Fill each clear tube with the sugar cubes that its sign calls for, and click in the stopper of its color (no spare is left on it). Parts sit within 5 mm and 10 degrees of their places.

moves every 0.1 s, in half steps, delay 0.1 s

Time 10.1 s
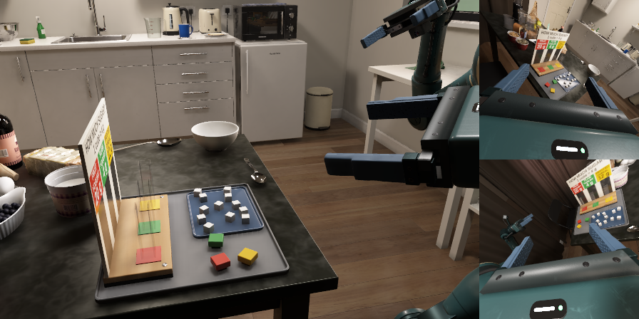C524 R574522448428529437451542576110e628577499 L530538347423523560556480580110e603582277

hold
B504497502
B514490506
B527482511
B536477514
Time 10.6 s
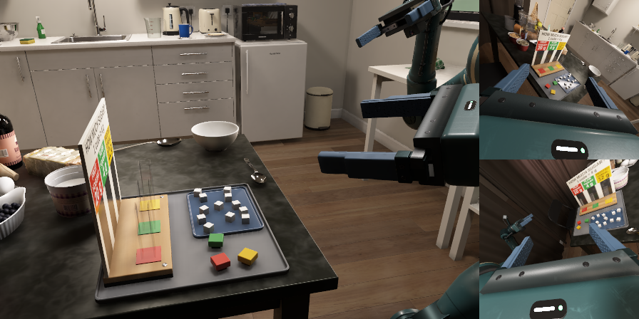C524 R572521449428529437450542576110e624577500 L529537348423522559556480581110e601582278

B538475515
B533478513
B523485510
B509494504
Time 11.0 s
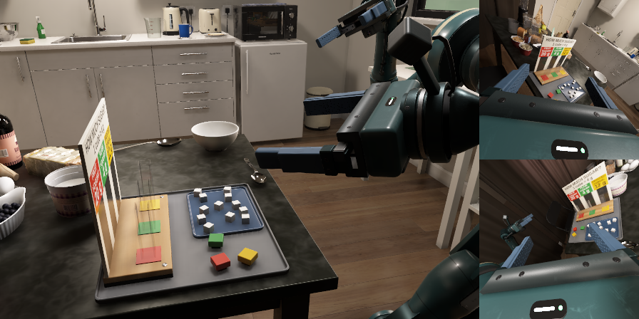C524 R550522456431529434447543573110e603577508 L512538353420523556552480583110e589582285

hold
hold
hold
hold
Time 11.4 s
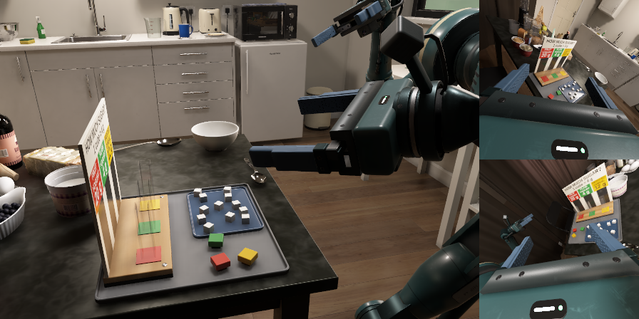C524 R550521456432529433447542573110e600577509 L512537353420523555552480583110e588582286

hold
R490524499502500500460
R474548497502498498460
R459568492504496496460
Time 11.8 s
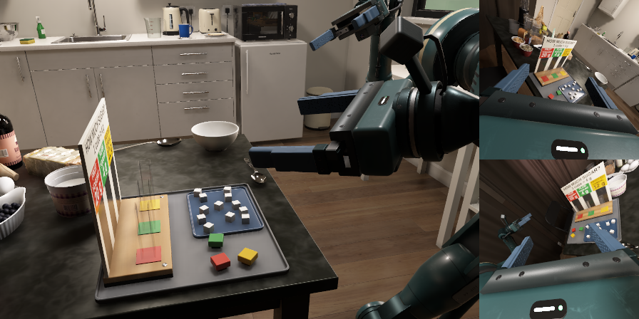C524 R548525456432530433447542573105e600579508 L512537353420523555552480583110e588582286

R451580487508496497460
R445584484512494497460
R439582485517492496460
R435580485521492494460
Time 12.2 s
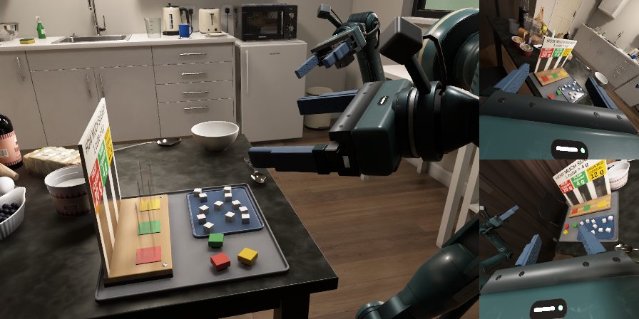C524 R537542453436536432444538574069e605588500 L512537353420523555552480583110e588582286

R435578485523490494460
R433576487525488493468
R431574487529486491500
R431576487531484491500
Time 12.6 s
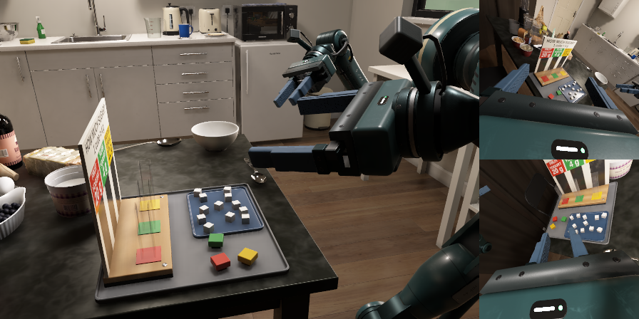C524 R525557450443548434440530574037e603586502 L512537353420523555552480583110e588582286

R433574487531484491500e442464516
R433574487533484491500e431470505
R431574487533484489500e424474492
R433574485533484489500e424484478
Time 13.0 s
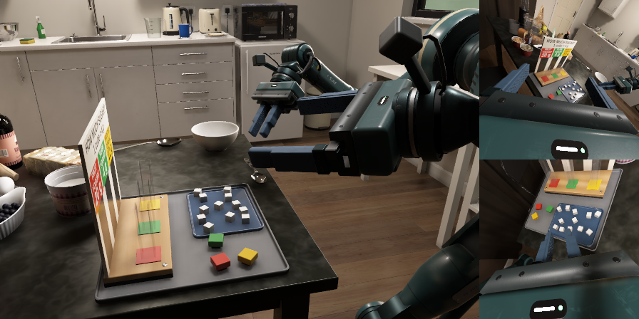C524 R508576445457569442431515570023e591579506 L511538353420523555552480583110e588582286

R437574483533484491500
R439578483531484491500
R446576482531484491500
R460564484527488493500
